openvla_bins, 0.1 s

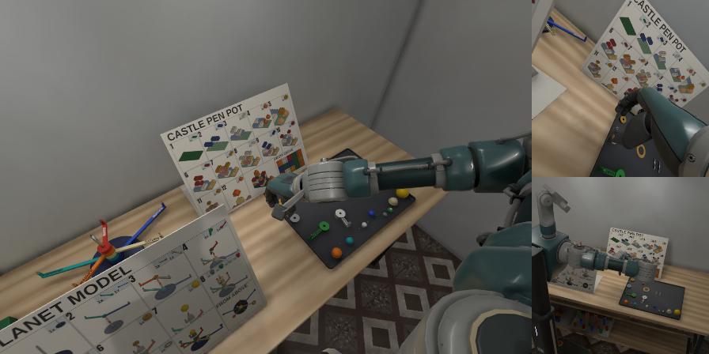R 38 82 672, 1 65 76, -63 -59 51, 35, tips 14 22 124, 23 72 125, 7 72 125, -10 40 66, -21 39 60. Base. Head -24 50. Camera 701, 0 -64 -77

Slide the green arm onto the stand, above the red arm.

145 132 134 128 137 138 93 128 128 128 128 128 128 128 128 128 128 128 128 128 128 128 128 128 128 128 128
